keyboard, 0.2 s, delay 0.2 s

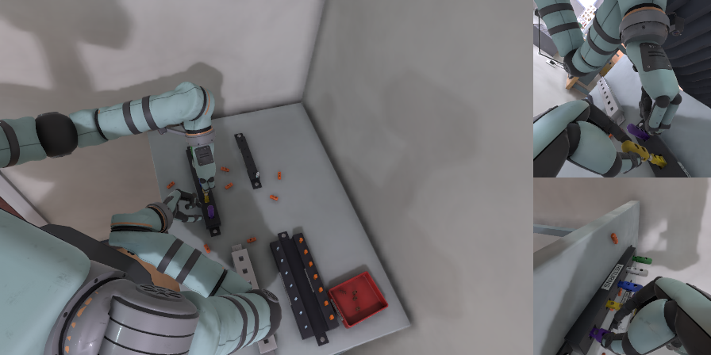R -94 810 401, 73 67 10, -14 0 99, 11, tips 13 23 105, 13 55 105, 6 37 62. L -79 768 449, 1 100 1, -36 0 93, 4, tips 13 -27 105, 14 -50 106, 6 -37 53. Base. Camera 865, 7 85 53, 100 -9 0

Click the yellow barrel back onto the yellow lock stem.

L> d1 f7 x4
